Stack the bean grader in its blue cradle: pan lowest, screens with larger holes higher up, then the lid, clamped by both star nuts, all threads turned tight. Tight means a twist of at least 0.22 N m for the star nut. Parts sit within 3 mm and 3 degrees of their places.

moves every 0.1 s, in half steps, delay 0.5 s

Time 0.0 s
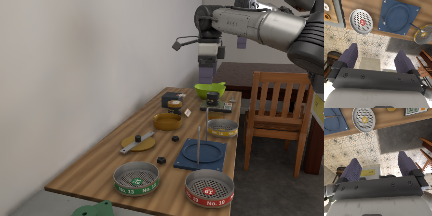C518 R591529553500600500530500595094e655498602 L535543447500600500530500595094e579511380

hold
B505500503
B517500510
B533500520
B547499529
B556498535
B559497537
B556496534
B547495529
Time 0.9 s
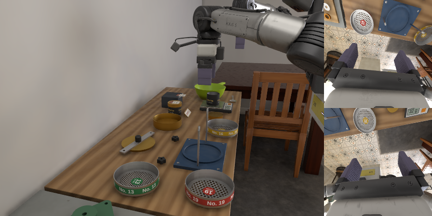C518 R585529552500600500527500596094e646498603 L531544445500600500527500596094e576511379

B533496520
B515498510
hold
hold
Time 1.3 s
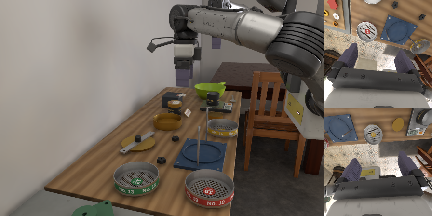C518 R558529551500600500519500598094e620498606 L514543439500600500519500598094e567511378

hold
hold
hold
hold
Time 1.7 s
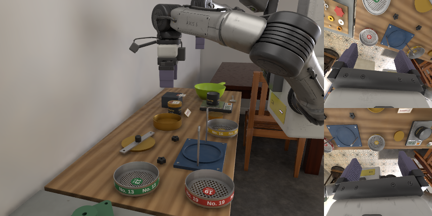C518 R543528550500600500514500599094e598498608 L504543436500600500514500599094e560511377

hold
hold
hold
L499514524500502500460
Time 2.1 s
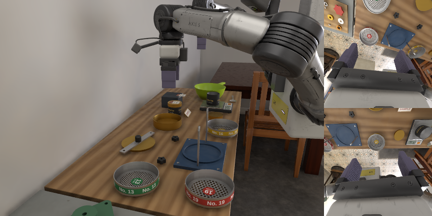C518 R544529550500600500514500599094e599498608 L506543436500600500514500599094e560511377

L497530552500502500460
L494546577500504500460
L492554592e460498556
L493560599500504500460e456498565
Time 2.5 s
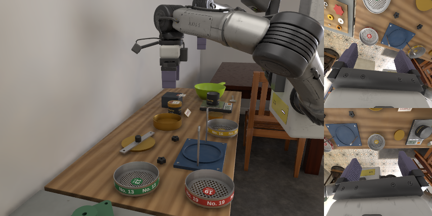C518 R544529550500600500514500599094e599498608 L506543436500600500514500599094e560511377

L494560600500504500460e455502571
L492560600500504500461e454508574
L492560600501504502500e456512577
L492560600501504502500e458516580
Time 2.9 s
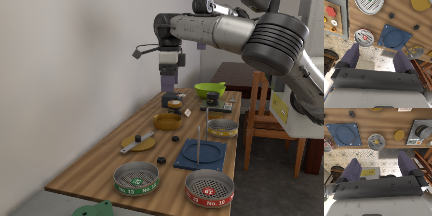C518 R544529550500600500514500599094e599498608 L505551450500600500516500599078e554511385

L493560599502506499500e460520584
L493558599502506499500e462524587
L492560600e466528589
L492562600501504502500e470532592
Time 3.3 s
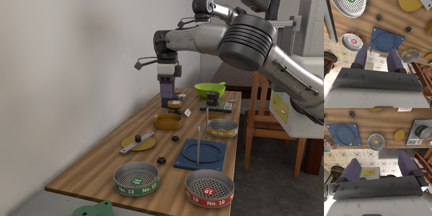C518 R544529550500600500514500599094e599498608 L503564470500600499519501598042e545512400

L493562599501504502500e476534593
L493562599500506500500
L493562599
L493562599501504502500
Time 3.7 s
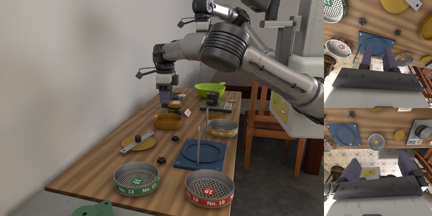C518 R544529550500600500514500599094e599498608 L502576491500600500522500598030e537517418

L492562597501504502500e498550598
L492564597501506502500e503556602
L493564594e509562601
L492564590500504500500e515568599
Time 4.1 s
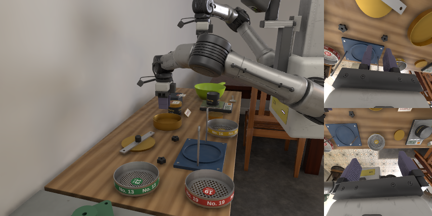C518 R544529550500600500514500599094e599498608 L500587508501600500525500597030e533523433

L492564578500504500500e521568591
L495554553
L497542525
L497522507
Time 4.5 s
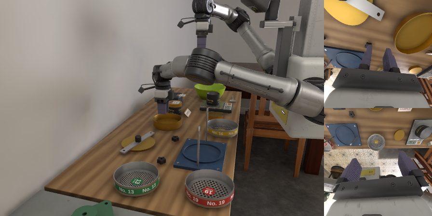C518 R544529550500600500514500599094e599498608 L499602531500600500528500596030e532537459

hold
hold
hold
L499516498
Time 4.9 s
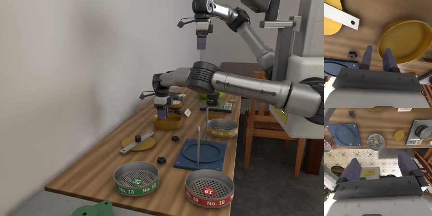C518 R544529550500600500514500599094e599498608 L498613543501600500530500595030e536549473

L501534497
L502546499
L503544501501500502470
L500536500
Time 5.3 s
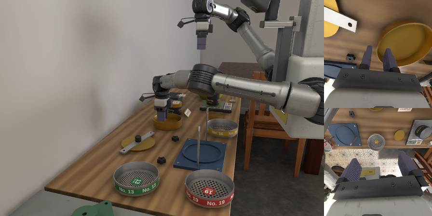C518 R544529550500600500514500599094e599498608 L498614543500600500530500595030e536549473

L500526500
L497514499
L500506500
hold
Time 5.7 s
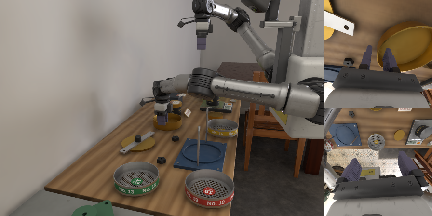C518 R544529550500600500514500599094e599498608 L498621543500600500530500595030e536553473

hold
hold
L502474499500502500500
L502446496500504500500e498458489
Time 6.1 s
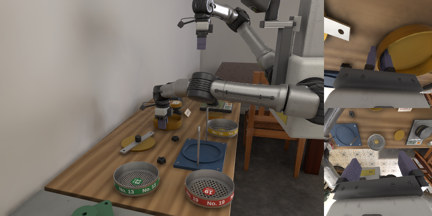C518 R544529550500600500514500599094e599498608 L498625543499600500530500595011e536556474

L503414486500512500500e494434475
L506402472502522499500e490424457
L513398457502532499500
L521400447501538497500
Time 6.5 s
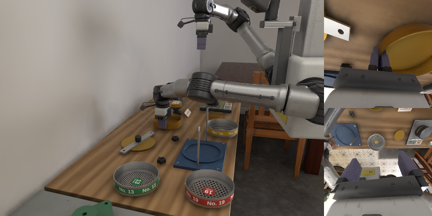C518 R544529550500600500514500599094e599498608 L498624543500600500530500595005e535556473

L524406440499546498500
L525412435500550500500
L526418429502556499500e499440411
L529420423501558497500
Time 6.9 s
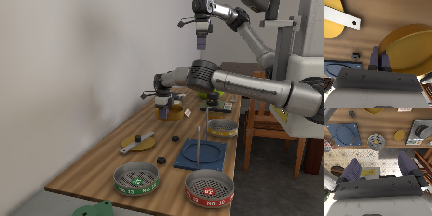C518 R544529550500600500514500599094e599498608 L499609539499600500541500591005e534545469

L532426419499562498500
L532432416499566498500
L534442411501570497500e510474399
L535452405501572497500
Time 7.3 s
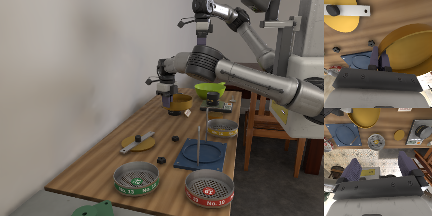C518 R544529550500600500514500599094e599498608 L504590527499600500568501573005e533532453

L537470404500572500500
L536492407500570500500
L529524423499560498500e507522418
L522552441499546498500e501532441
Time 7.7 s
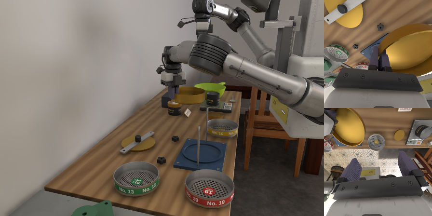C518 R544529550500600500514500599094e599498608 L511576510499600500593501536005e533522434

L514582465499528498500e492544465
L507600481501514497500e485552483
L503610493e482552502
L500608500
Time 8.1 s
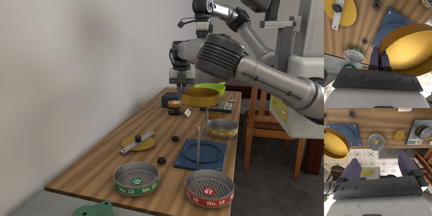C518 R544529550500600500514500599094e599498608 L518572491499600500599501487005e536521414

L500608500
L500602500
L500584500
L500560500
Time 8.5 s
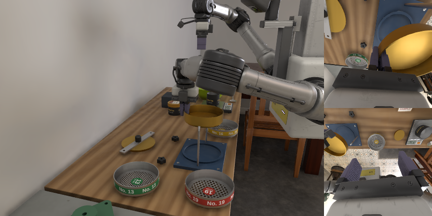C518 R544529550500600500514500599094e599498608 L520589485499600501595501470005e535529405

L499530498
hold
L500498500
hold
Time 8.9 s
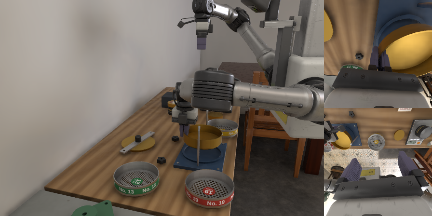C518 R544529550500600500514500599094e599498608 L520611485499600501595501470005e531541406

L500500500499500498500
L500506500e499498506
L503514501e498500508
L503518501
L502520499
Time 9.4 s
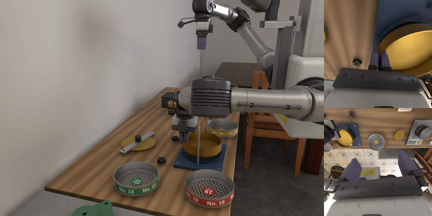C518 R544529550500600500514500599094e599498608 L520617485499600501595501470005e530546407

L500514500
L500510500500500500525
hold
hold
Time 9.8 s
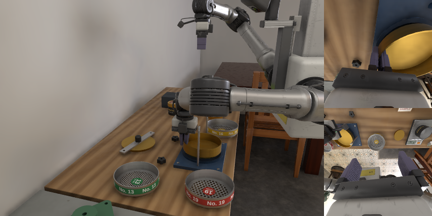C518 R544529550500600500514500599094e599498608 L521619485500600500595501470005e530546408

L500502500
hold
hold
hold
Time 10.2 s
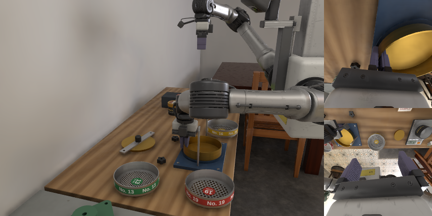C518 R544529550500600500514500599094e599498608 L521622485500600500595500470007e529548408

hold
L500476500
L499454498500502500500
L492446495500510500500
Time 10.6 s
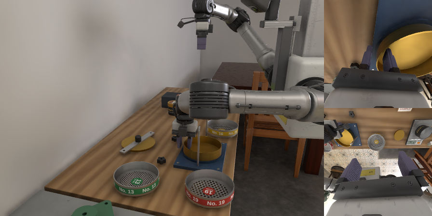C518 R544529550500600500514500599094e599498608 L521622485500600500595500470030e529548408

L483456487500520500500
L460466471500540500500
L439474451500558500500e513494464
L423482437499572498500e514500458
L416488434500576500500e513506461
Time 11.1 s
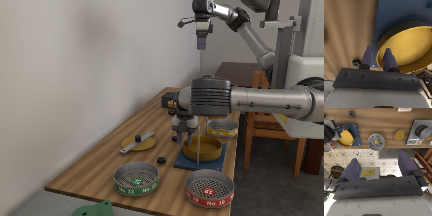C518 R544529550500600500514500599094e599498608 L521616484499600500595501469030e530546407

L416494434498578501500
L416496434498578501500
L416500434500578500500
L416504434501576502500
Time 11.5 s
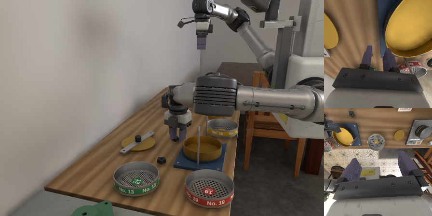C518 R544529550500600500514500599094e599498608 L511609477500600500581500441030e532543402

L425512441501572502500e502514492
L436516450499562503500
L459524469498542501500
L482528486498522501500
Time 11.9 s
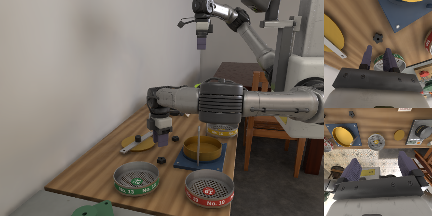C518 R544529550500600500514500599094e599498608 L492608462500600500532500405030e534547394

L494520499
L498508501500502500500
hold
hold
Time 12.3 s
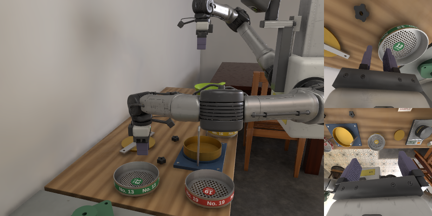C518 R544529550500600500514500599094e599498608 L479611452500600500490500400030e534550393

L503518501
L503536501
L502548499
L500544500500500500470
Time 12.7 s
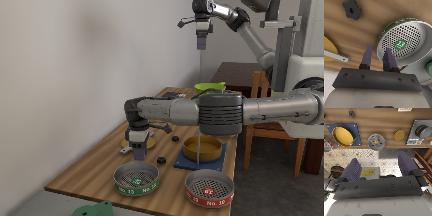C518 R544529550500600500514500599094e599498608 L478614452500600500487500401030e534552394

L500536500
L500526500
L500514500
hold
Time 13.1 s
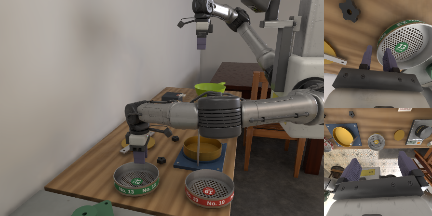C518 R544529550500600500514500599094e599498608 L479620452500600500487500401030e534555394

hold
hold
hold
hold
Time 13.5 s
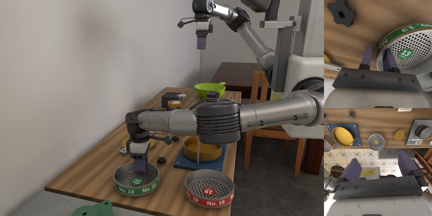C518 R544529550500600500514500599094e599498608 L479626452500600500487500401022e533558395

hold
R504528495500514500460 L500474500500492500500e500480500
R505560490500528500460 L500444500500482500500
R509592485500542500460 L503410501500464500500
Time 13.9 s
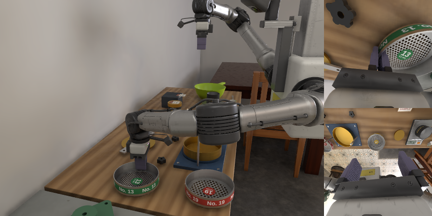C518 R544529550500600500514500599094e599498608 L479625452500600500487500401005e533558395

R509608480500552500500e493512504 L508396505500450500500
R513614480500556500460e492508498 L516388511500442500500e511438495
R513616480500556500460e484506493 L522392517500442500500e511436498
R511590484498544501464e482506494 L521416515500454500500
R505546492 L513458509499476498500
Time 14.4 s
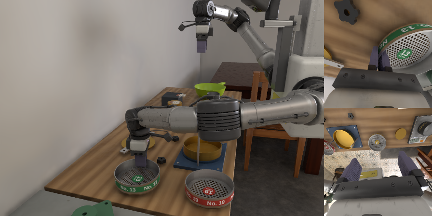C518 R545534549500600500523500597093e599498609 L479620452500600500492500400008e533554394

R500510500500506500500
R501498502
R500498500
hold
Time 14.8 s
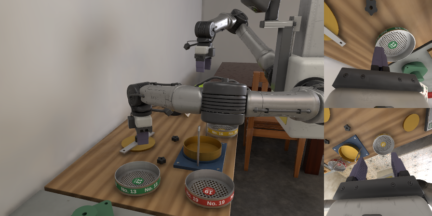C518 R547560545500600501561500579053e595501609 L482596454499600501534501406000e536541393

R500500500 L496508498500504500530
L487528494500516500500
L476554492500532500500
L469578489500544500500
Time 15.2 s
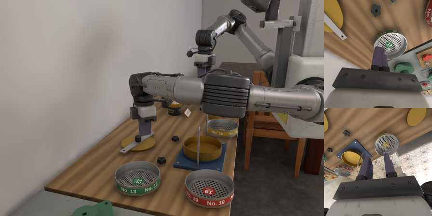C518 R548563544500600500565500576030e595501609 L483593455500600500540500408000e536540393

L469584489500546500500
L481572493500536500500e492534510
L492550495501520502500
L499524498501508502500
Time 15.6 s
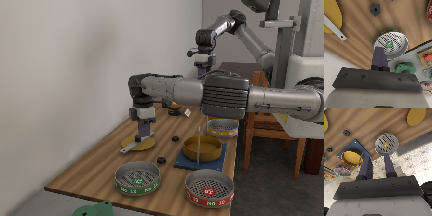C518 R548563544500600500565500576030e595501609 L481597454500600500533500406000e535543394

hold
hold
L498516501
L498534501
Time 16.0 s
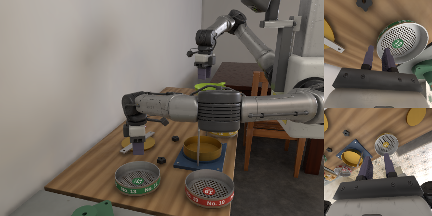C518 R548563544500600500565500576030e595501609 L476612452501600500506500400030e533551396

L500546500
L500544500498500501470
L500536500
L500524500
